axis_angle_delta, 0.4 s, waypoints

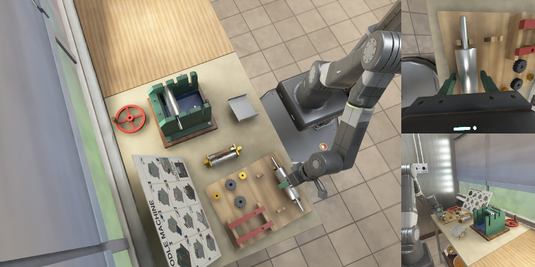R 383 331 41, 32 3 -95, 94 8 32, 58. Base. Camera 729 362 1144, -9 -30 -95, -93 37 -3

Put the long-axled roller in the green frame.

position: 0.2 0.0 -0.4; rotation: -0.96 0.08 -0.27 0.1; gripper: 1.8
